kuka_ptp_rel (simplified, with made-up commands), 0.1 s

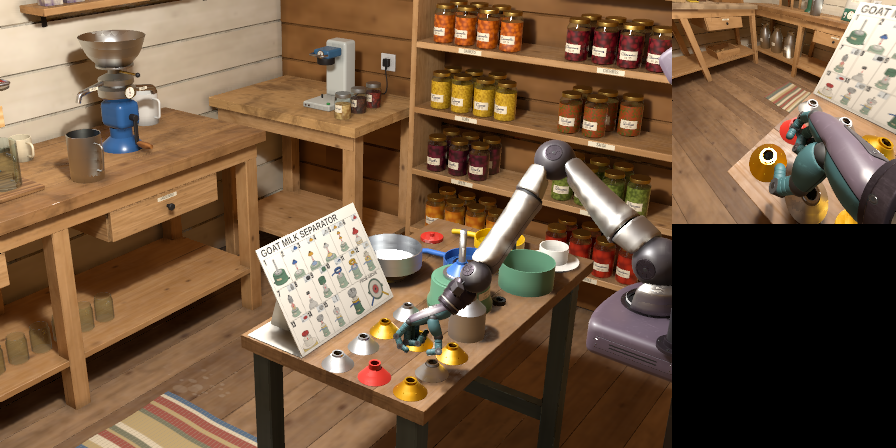R joints 9 62 48 107 25 -14 -35, 474 347 85, -21 45 -87, 91 42 0, 26, tips 16 19 107, 17 75 108, 6 44 74, -10 40 66, -21 39 59. Torso joints 685. Base. Camera -548 1798 1178, 61 -69 -39, -75 -66 0

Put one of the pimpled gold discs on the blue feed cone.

PTP_REL {A1 -0.63, A2 1.44, A3 -0.25, A4 -1.09, A5 -0.78, A6 0.26, A7 -0.35}
GRIP(25.6)
